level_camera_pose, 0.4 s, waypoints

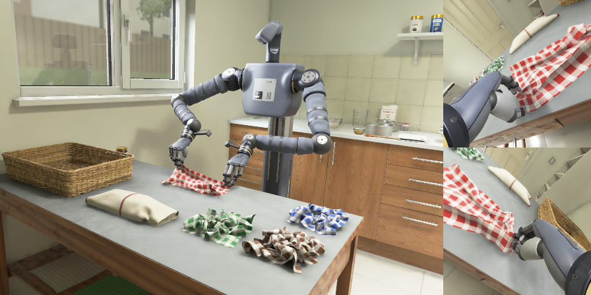R -182 415 1517, -9 98 -15, -48 -18 -86, 0, tips 20 51 120, 26 61 127, 5 39 118, -10 43 56, -22 42 51. L 55 442 1375, -13 96 -24, 47 27 84, 36, tips 16 -22 124, 23 -73 126, 7 -73 125, -10 -40 66, -21 -39 60. Base. Camera 463, 1 21 98, 100 -4 0
R455604629491598485452482414000t500500500i500500500m500500500r500500500l500500500 L514610594487596476547527584036t500500500i500500500m500500500r500500500l500500500 B500500500

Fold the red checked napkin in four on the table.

R456604632491598485452482414000t500523487i493473488m500498498r500500501l501500501 L516610596487596476547527584040t499504501m499500500
